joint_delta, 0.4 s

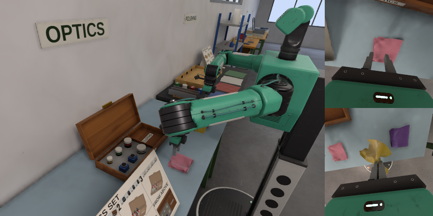R joints 82 38 -91 131 -100 89 -86, 397 -106 272, 1 1 -100, 0 -100 -1, 2. L joints 88 51 -125 120 -112 59 -104, 430 251 108, 0 -1 -100, 1 -100 1, 33. Torso joints 775. Base. Camera 155 1038 829, 38 -79 -48, -88 -46 6

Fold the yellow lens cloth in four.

R499468501485501507516498 L500500500499500500499500 B500499500
